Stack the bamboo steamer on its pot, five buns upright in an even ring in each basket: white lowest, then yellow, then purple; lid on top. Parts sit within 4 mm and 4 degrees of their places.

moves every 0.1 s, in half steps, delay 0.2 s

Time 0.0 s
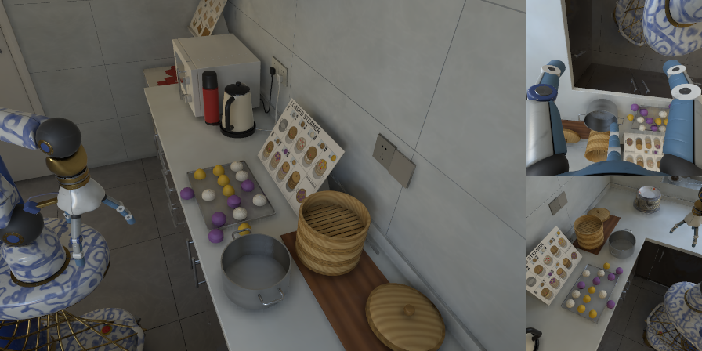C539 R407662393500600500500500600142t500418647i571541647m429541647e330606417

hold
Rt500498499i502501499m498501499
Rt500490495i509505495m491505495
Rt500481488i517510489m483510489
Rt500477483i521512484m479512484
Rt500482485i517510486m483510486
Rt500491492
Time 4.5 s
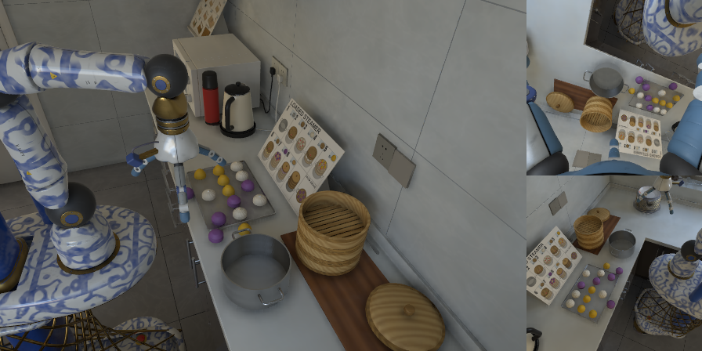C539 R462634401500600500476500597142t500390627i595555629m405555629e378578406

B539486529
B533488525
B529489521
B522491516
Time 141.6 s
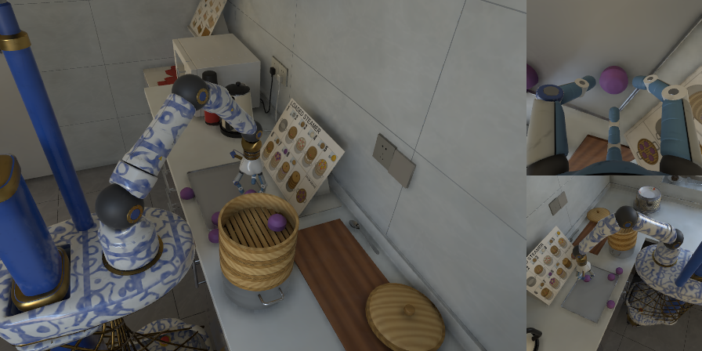C539 R494734516500600500593500537060t500461646i533519647m467519647e455615472

R500522500t500511500i491495500m509495500
Rt500500499i497498499m503498499
Rt500502498i494497497m506496497
R501504499
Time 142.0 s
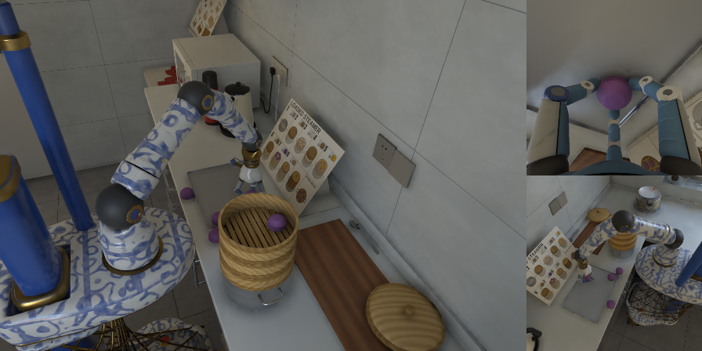C539 R494742517500600500593500537047t500469647i528516647m473516647e457620474

Rm505497498
hold
R500496500
R500476500
R500448500
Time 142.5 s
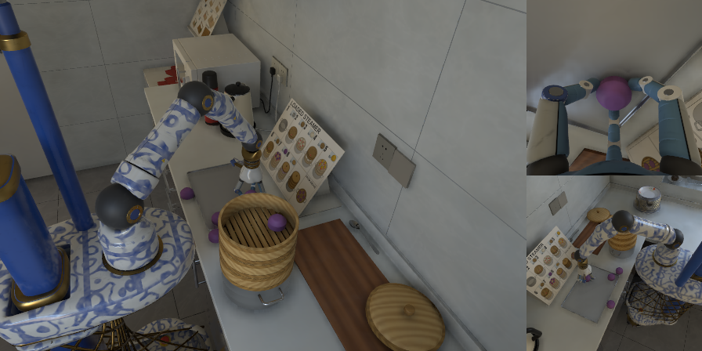C539 R494742516500600501593500537047t500468646i527515646m473515646e457620474

R500418497499504501500
R500400494496506501500
R500394492494508503500
R500392486494508503500
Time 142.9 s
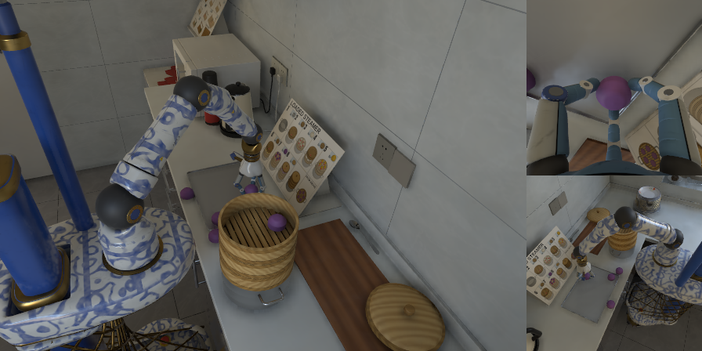C539 R494735517500600501593500537047t500468646i527515646m473515646e455614471

R500392475494510503500
R500394466494510503500
R500400455494508503500
R501404442494510503500
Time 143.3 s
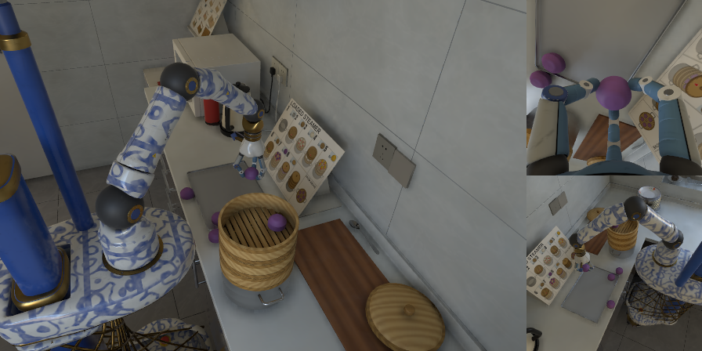C539 R494709513499600497595502530047t500468646i527515646m473515646e449603464

R501414431494510503500
R501422422493510504500
R501432414493510504500
R500442407493508504500
